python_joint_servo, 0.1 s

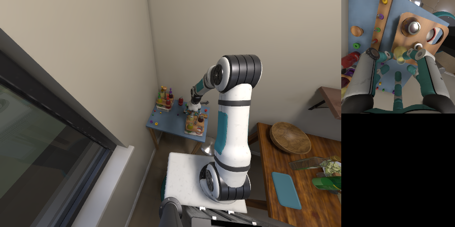R joints -9 38 110 -3 31 -127, 556 72 160, 2 -2 -100, -74 67 -3, 47, tips 0 -31 146, 29 -10 147, 18 26 146, -18 25 147, -29 -10 147. Torso joints 862. Base. Camera 13 195 945, 55 6 -83, 10 -99 0
arm.servo_j([-0.155, 0.658, 1.923, -0.047, 0.540, -2.214])
arm.gripper.move(0.047)
arm.move_thumb(0.000, -0.031, 0.146)
arm.move_index(0.029, -0.010, 0.147)
arm.move_middle(0.018, 0.026, 0.146)
arm.move_ring(-0.018, 0.025, 0.147)
arm.move_little(-0.029, -0.010, 0.147)
torso.move(0.862)
base.move(0.000, 0.000, 0.000)

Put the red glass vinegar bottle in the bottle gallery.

arm.servo_j([-0.175, 0.667, 1.868, -0.073, 0.546, -2.154])
arm.gripper.move(0.050)
arm.move_thumb(0.000, -0.032, 0.146)
arm.move_index(0.031, -0.010, 0.147)
arm.move_middle(0.019, 0.027, 0.147)
arm.move_ring(-0.020, 0.027, 0.147)
arm.move_little(-0.031, -0.010, 0.147)
